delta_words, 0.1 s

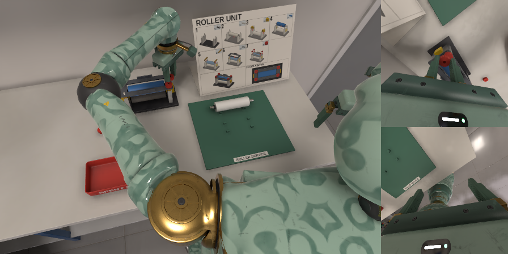R 427 517 325, -1 100 0, 99 0 -16, 110. L -72 575 578, -1 100 0, -56 0 -83, 25. Base. Camera 1584, 0 85 53, 100 0 0

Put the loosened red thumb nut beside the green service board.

R right 0 L right 9 down 5 near 19 tipnear 1 cw 26 close 25
